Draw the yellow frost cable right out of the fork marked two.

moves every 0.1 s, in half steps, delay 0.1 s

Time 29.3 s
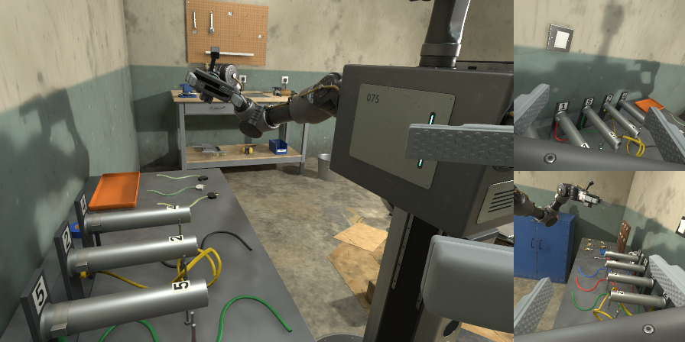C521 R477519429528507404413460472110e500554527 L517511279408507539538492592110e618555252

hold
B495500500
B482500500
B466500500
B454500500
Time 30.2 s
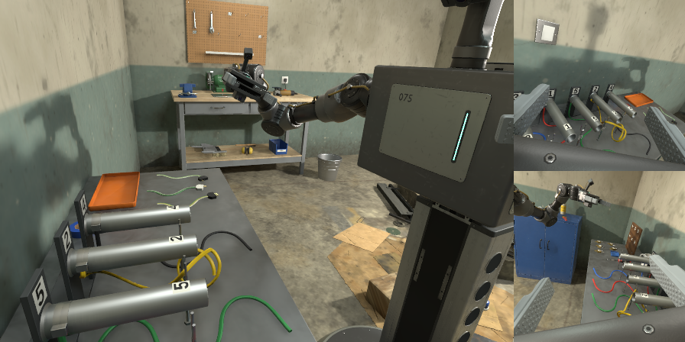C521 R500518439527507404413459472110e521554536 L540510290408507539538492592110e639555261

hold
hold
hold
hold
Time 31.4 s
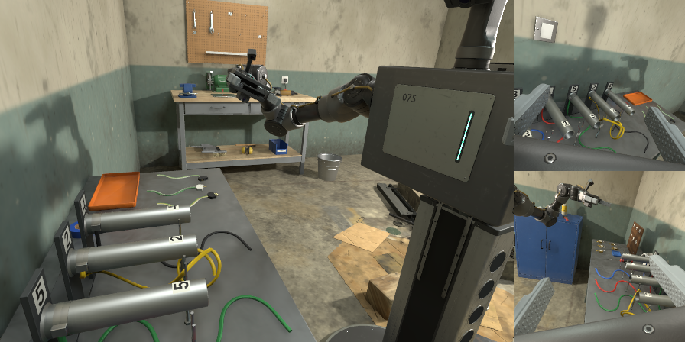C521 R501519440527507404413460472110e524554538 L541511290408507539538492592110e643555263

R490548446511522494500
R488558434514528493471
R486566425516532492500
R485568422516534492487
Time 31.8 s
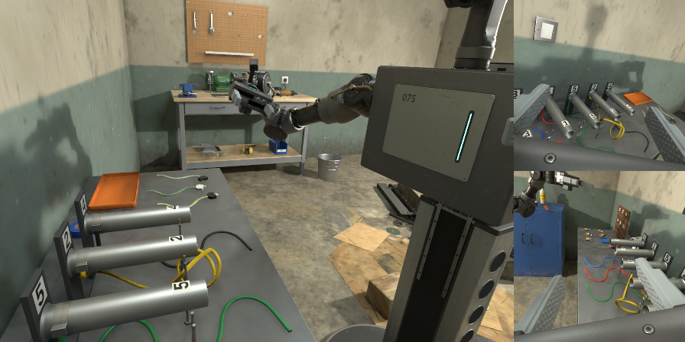C521 R499529428512514402408465483080e524558536 L541511290408507539538492592110e643555263

R484572420517534490500
R483574421517534490488
R483574421519536491500
R482572423518536492487
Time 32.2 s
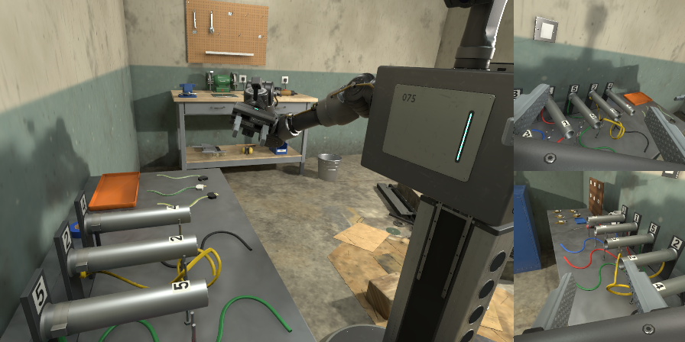C521 R496544412491526404404473502056e517563526 L541511290408507539538492592110e643555263

R482572423518536492500
R482572423517534490491
R482572423517534490500e448502396
R482574423519534491500e443476403
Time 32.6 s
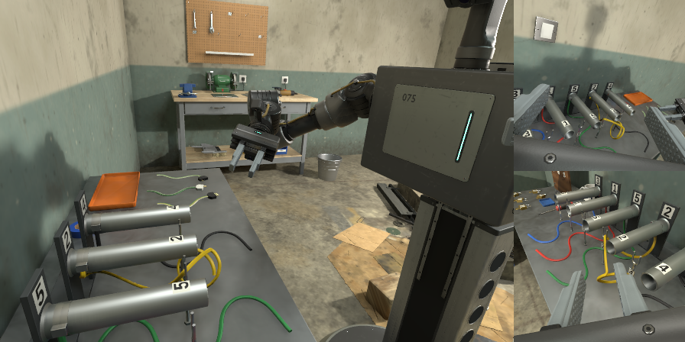C521 R492558396471538412405478522034e508568507 L541511290408507539538492592110e643555263

R481572427518534492500e442454404
R478572428518536492500e442442396
R476570434516534492500e450436392
R473564439516530492500e458438394
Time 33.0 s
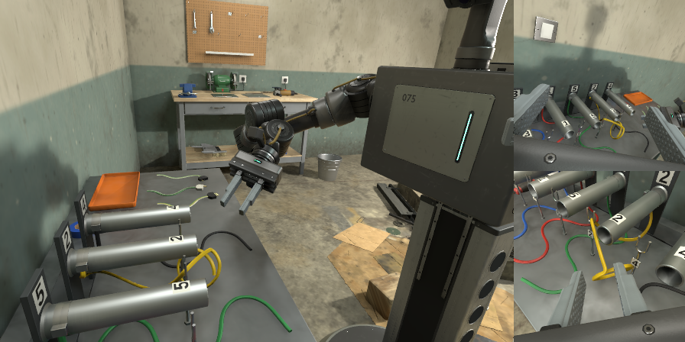C521 R489573381454550427411479541034e497562487 L541511290408507539538492592110e643555263

R476552453513522495500e473456419
R480536466508512497500e487474453
R488520482e497490481
Re500496496
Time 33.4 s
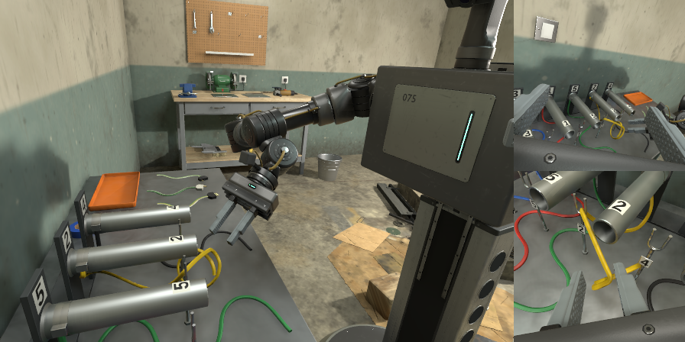C521 R484582372447557437417479551034e492553471 L541511290408507539538492592110e643555263

R500500500500500500500
hold
hold
R489508491
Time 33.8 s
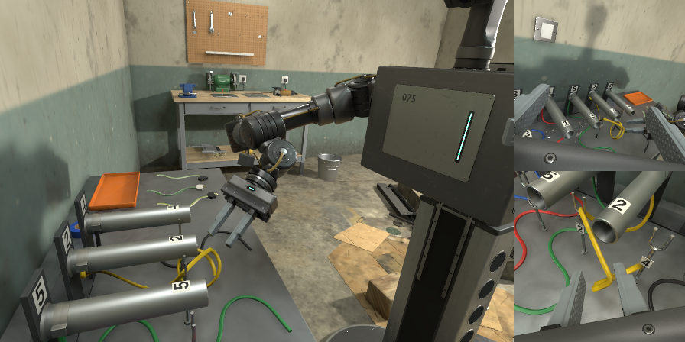C521 R484583372447557438417479551034e492553471 L541511290408507539538492592110e643555263

R477518482500502500500
R470526474
R471526471
R476522475
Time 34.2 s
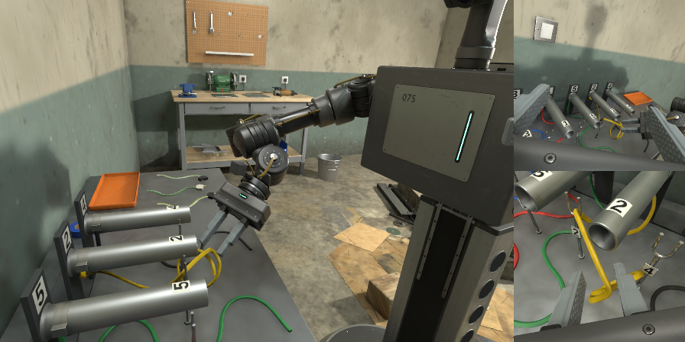C521 R479586368447558438417479552034e493556470 L541511290408507539538492592110e643555263

R484516482
R493508491
R497502497
R500500500
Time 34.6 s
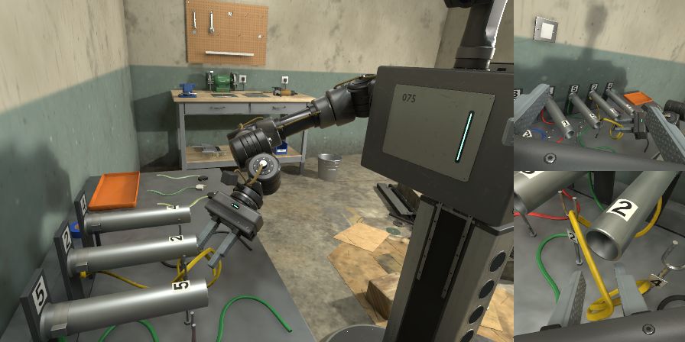C521 R477589364447558438417479552034e494559470 L541511290408507539538492592110e643555263

R500500500500500500466
hold
hold
hold
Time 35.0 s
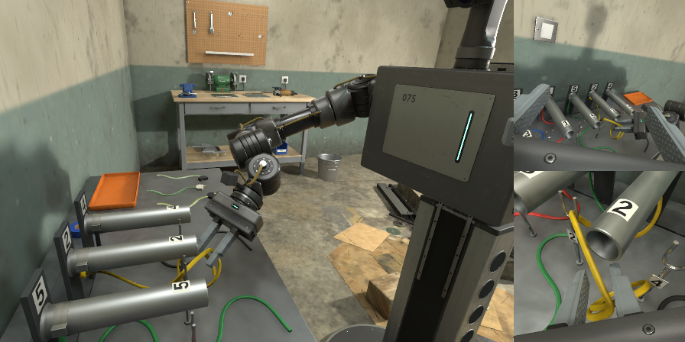C521 R476589364447558438417479552018e494559470 L541511290408507539538492592110e643555263

hold
hold
R501496503
R508486501
